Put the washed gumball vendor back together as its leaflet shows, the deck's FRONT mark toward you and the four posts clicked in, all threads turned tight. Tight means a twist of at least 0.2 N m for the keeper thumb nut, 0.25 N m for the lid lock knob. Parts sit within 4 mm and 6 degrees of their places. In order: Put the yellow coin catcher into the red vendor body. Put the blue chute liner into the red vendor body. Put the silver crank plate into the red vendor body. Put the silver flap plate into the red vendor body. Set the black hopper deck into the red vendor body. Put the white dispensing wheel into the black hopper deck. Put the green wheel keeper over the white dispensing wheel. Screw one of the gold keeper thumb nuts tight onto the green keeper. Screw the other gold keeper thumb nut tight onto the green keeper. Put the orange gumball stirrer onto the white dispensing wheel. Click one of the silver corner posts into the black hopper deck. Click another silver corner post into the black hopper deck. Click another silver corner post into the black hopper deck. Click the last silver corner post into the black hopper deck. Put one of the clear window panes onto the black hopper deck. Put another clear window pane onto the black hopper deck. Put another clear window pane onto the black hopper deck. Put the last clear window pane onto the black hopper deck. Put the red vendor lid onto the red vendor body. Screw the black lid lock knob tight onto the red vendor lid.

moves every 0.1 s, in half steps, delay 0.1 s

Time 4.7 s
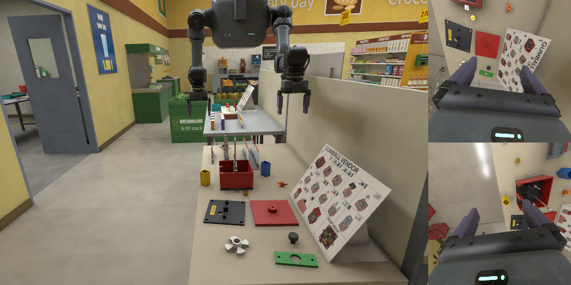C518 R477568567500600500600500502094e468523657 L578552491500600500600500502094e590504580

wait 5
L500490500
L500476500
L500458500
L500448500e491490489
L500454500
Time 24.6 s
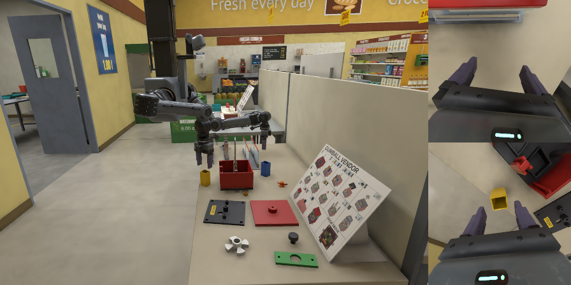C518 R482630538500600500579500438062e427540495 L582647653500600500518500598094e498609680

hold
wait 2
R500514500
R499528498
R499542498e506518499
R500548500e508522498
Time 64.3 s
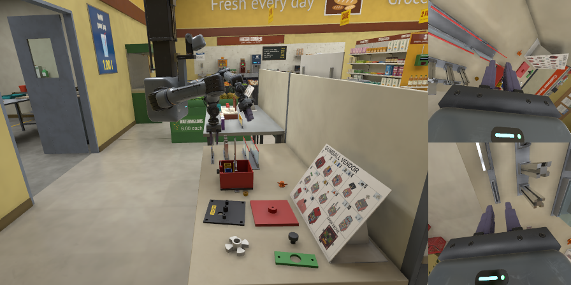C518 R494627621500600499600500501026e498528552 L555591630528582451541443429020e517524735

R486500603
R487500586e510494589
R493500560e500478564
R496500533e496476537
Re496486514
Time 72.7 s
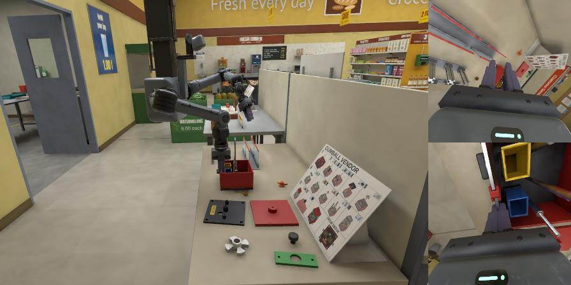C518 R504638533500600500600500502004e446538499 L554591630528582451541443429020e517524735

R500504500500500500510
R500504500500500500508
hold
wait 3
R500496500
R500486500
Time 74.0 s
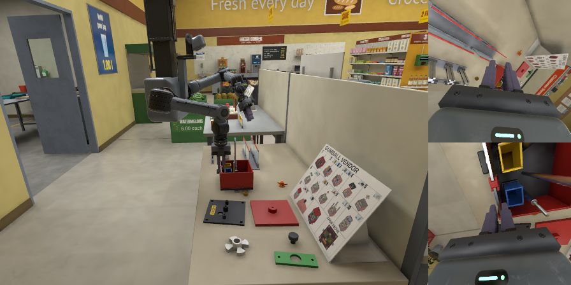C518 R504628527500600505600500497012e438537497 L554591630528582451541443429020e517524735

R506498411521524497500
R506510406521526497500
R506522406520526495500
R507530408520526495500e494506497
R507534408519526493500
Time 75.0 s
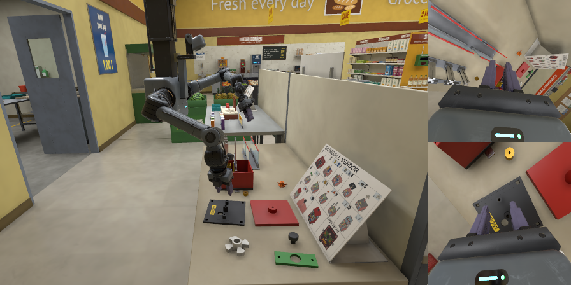C518 R508638480519591537588500453044e437545496 L554591630528582451541443429020e517524735

R503506485
hold
R500500500
hold
hold
hold
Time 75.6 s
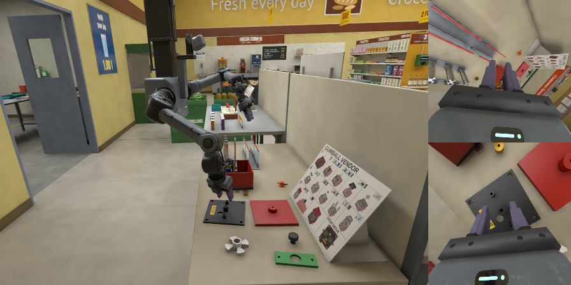C518 R508639475523589539586500449044e440547497 L554591630528582451541443429020e517524735

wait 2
R500508500
R500520500
R500534500
R502542499
R502544499
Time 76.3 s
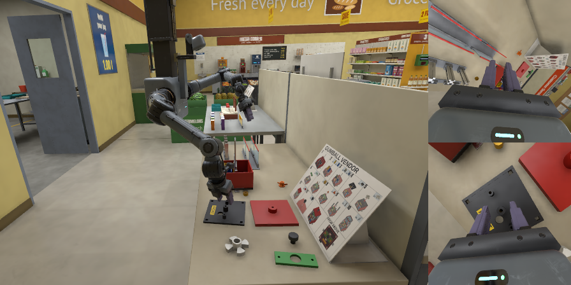C518 R508645475523589539586501449044e441548497 L554591630528582451541443429020e517524735

R499540498
R499530498
R500518500
hold
hold
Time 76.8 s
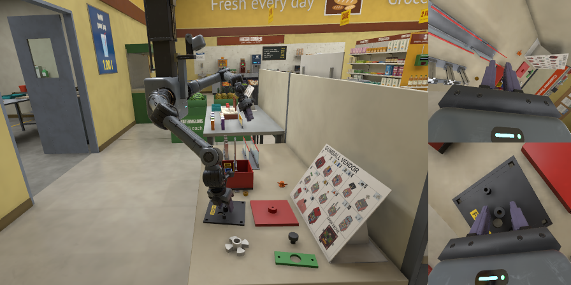C518 R508653475523589539586501449044e444553498 L554591630528582451541443429020e517524735

hold
R500500500500500500460
R500500500500500500460
R500500500500500500460
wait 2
R500500500500500500468
hold
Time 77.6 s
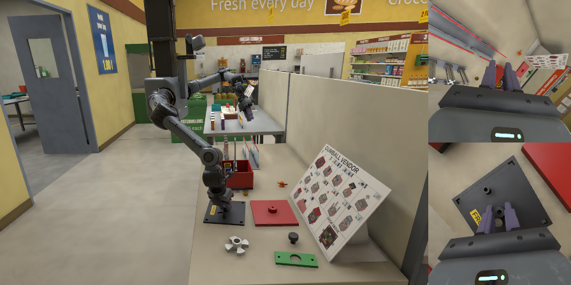C518 R508653475523589539586500449020e444553498 L554591630528582451541443429020e517524735

hold
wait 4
R499484498
R498462501
R503436512
R507416528500498500500
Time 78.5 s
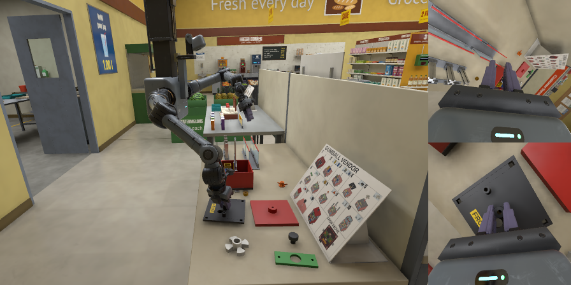C518 R508648476523589539586500449020e440549497 L554591630528582451541443429020e517524735

R510406545500496500500
R513406555500496500500
R515406558502496499500
R513406559503496501500
R515404558501496502500
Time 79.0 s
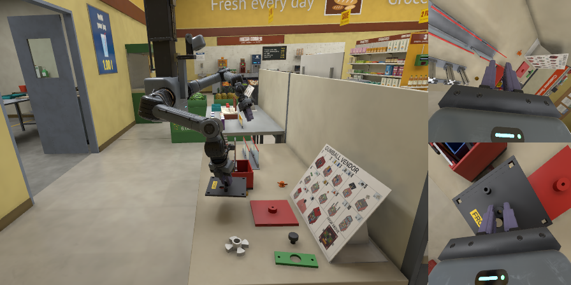C518 R510625488522589539587500451020e431543496 L554591630528582451541443429020e517524735

R514406556500496500500
R515406558502496499500e498470504
R515406558502496499500e505468504
R515404558500494500500e510466506
R513412559e509456508
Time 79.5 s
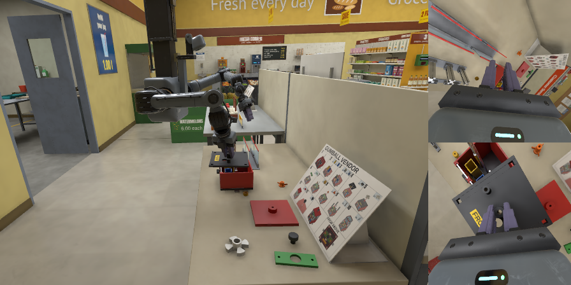C518 R514596505521589540589500455020e429534496 L554591630528582451541443429020e517523735

R516426567502496499500e512460509
R519444577502494499500
R523470591501494502500
R525490599500494500500
R523502595502492499500
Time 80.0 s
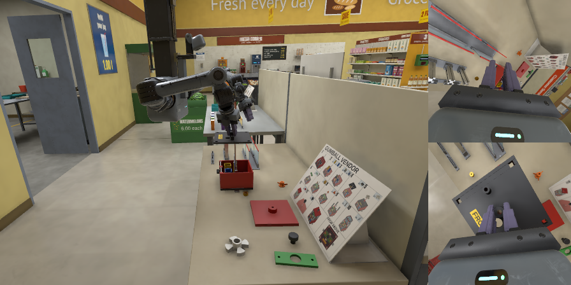C518 R519581524518589541591500459020e433528498 L554591630528582451541443429020e517523735

R519510584502494499500
R512518557
R508520530502498499500e508500502
R504510511e504496502
R501502502500500500500
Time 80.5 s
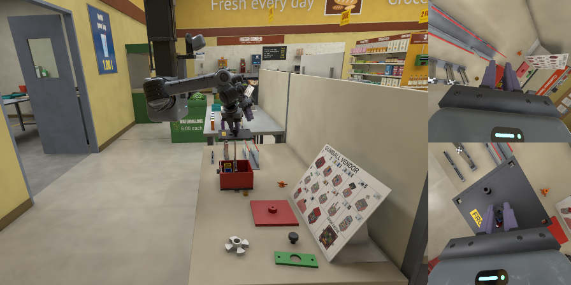C518 R523585544517589542593500463020e438527499 L554591630528582451541443429020e517524735

hold
hold
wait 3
R500502500
R500508500
R499514498
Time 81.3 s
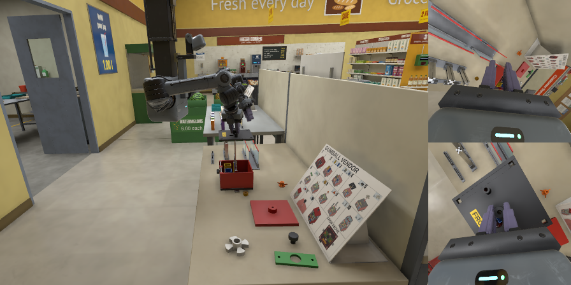C518 R523586544517589542593500463020e438526499 L554591630528582451541443429020e517523735

R499520498
R500522500
R500520500
R502516499
R502512499
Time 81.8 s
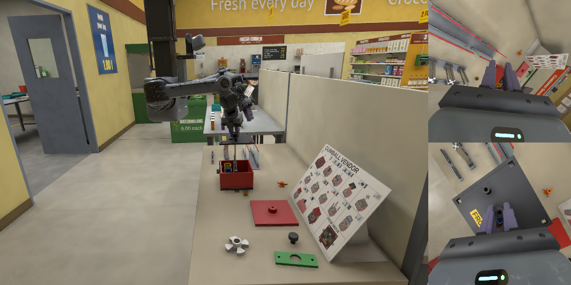C518 R523592544517589542593500463020e438529499 L554591630528582451541443429020e517523735

hold
hold
hold
R500512500
R500530500
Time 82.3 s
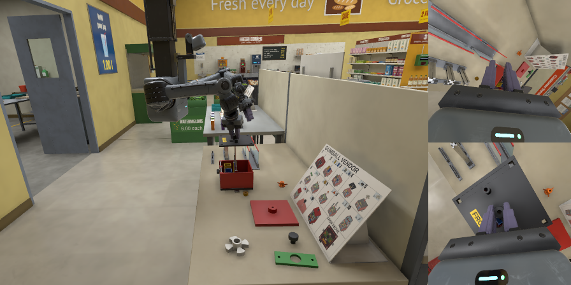C518 R523593544517589542593500463020e438529499 L554591630528582451541443429020e517523735

R500554500
R499574498
R500578500
R500572500e510516501
R499556498
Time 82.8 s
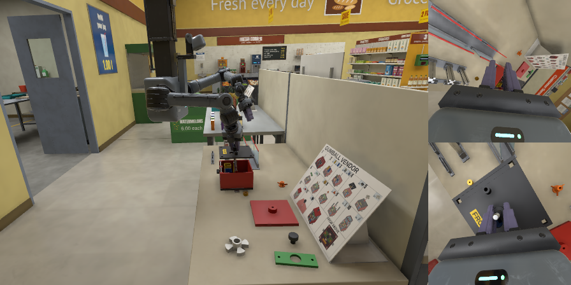C518 R523611544516589542593500463020e440534498 L554591630528582451541443429020e517523735

R499536498
R501522497
R500514500
hold
R500500500
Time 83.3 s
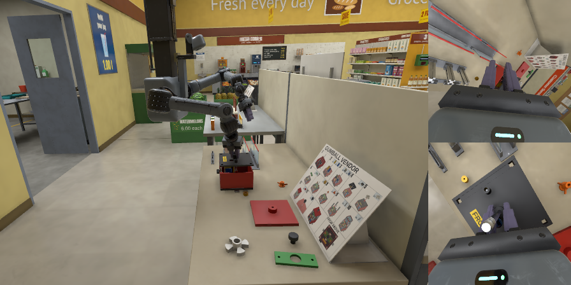C518 R523620544517589542593500463020e441537498 L554591630528582451541443429020e517524735

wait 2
R500508500
R500520500
R500530500e503518498
R500536500
R499528498
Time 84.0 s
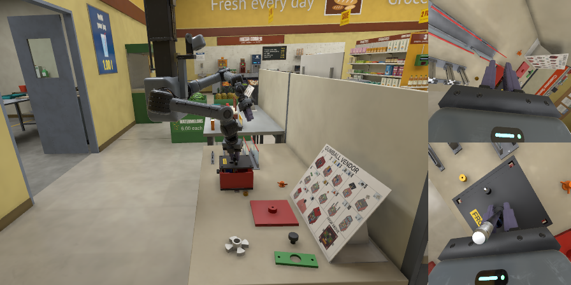C518 R523624544516589542593500463020e442539498 L554591630528582451541443429020e517524735

R502514499
hold
hold
R500502500500500500516
hold
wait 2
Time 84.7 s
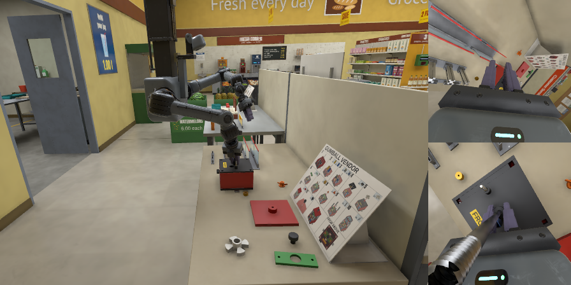C518 R523628544516589542593500463020e443540498 L554591630528582451541443429020e517524735

hold
hold
R499498498
R498486492
R495468487
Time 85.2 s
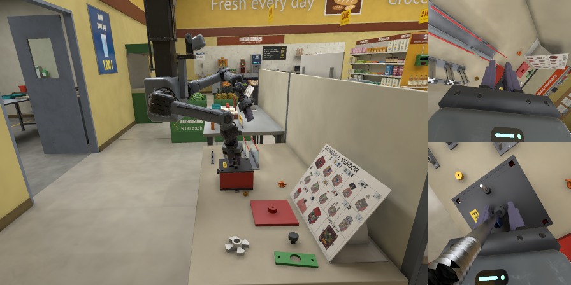C518 R523628544516589542593500463036e442540498 L554591630528582451541443429020e517524735

R493446476500502500500
R492430463500508500500
R493440448500518500500
R497462439500526500500
R498488429499532503500
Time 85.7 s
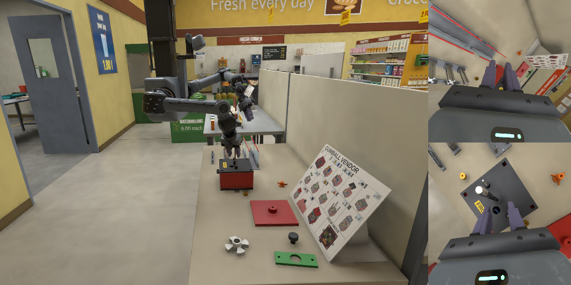C518 R522613533521589540589500454036e432539496 L554591630528582451541443429020e517524735

R500506424501536502519
R499514422500538500500
R498518420500538500500
R498520420500536500500
R498520420497536499500
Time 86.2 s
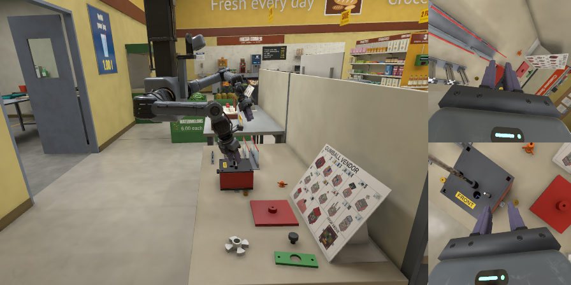C518 R521615514532589532570501429036e425543495 L554591630528582451541443429020e517524735

R499520422497538499500
R498520420500538500500
R498520420500538500500
R497518419500538500500
R498518420500536500500
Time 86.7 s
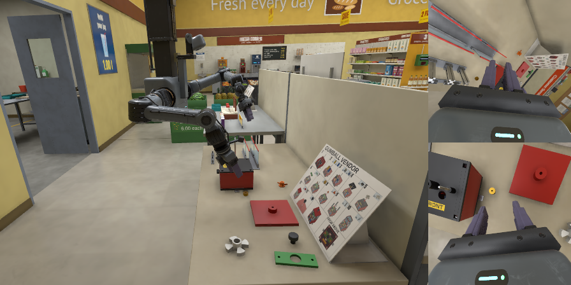C518 R521621491541589519540501408055e420546495 L554591630528582451541443429020e517524735

R498520420497536499500
R498520420497538499500
R495520420500538500500
R495520420500538500500e514494501 Le500500500
R495520420498538501500
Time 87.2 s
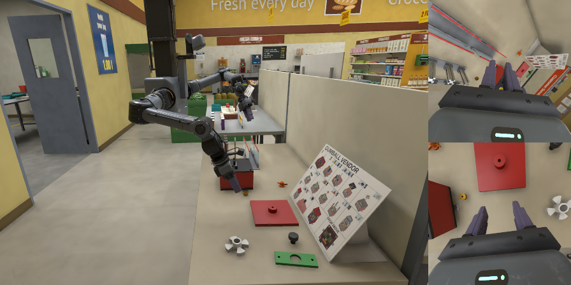C518 R520627467545589501501501400055e422546495 L554591630528582451541443429020e517524735

R495516420497536499500
R493520421499536498500
R495520420500538500500
R495520420500538500500
R495518420498538501500
